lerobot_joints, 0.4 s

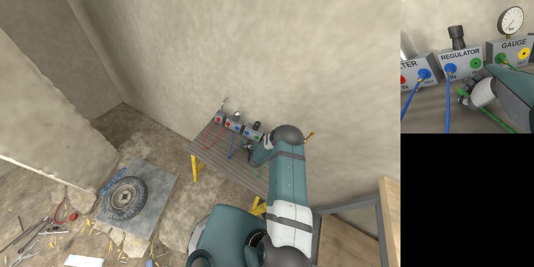R joints -11 69 103 -52 63, 658 152 12, 44 63 -64, 82 -57 1, 6, tips 17 32 125, 16 64 126, 6 44 74. Torso joints 671. Base. Camera 6 206 856, 55 28 -79, 45 -89 0
{"j1.pos": -10.8, "j2.pos": 69.5, "j3.pos": 102.8, "j4.pos": -52.1, "j5.pos": 63.0, "grip.pos": 6, "thumb_x.pos": 16.7, "thumb_y.pos": 32.5, "thumb_z.pos": 124.6, "index_x.pos": 15.9, "index_y.pos": 63.6, "index_z.pos": 126.3, "middle_x.pos": 6.1, "middle_y.pos": 43.7, "middle_z.pos": 73.9, "t1.pos": 671.2, "forward.pos": 0.0, "left.pos": 0.0, "turn_left.pos": 0.0}

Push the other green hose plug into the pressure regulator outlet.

{"j1.pos": -11.0, "j2.pos": 69.9, "j3.pos": 102.5, "j4.pos": -51.5, "j5.pos": 63.1, "grip.pos": 0, "thumb_x.pos": 17.7, "thumb_y.pos": 51.5, "thumb_z.pos": 117.5, "index_x.pos": 18.6, "index_y.pos": 43.8, "index_z.pos": 118.1, "middle_x.pos": 6.1, "middle_y.pos": 43.7, "middle_z.pos": 70.9, "t1.pos": 670.8, "forward.pos": -0.2, "left.pos": 0.1, "turn_left.pos": 0.0}
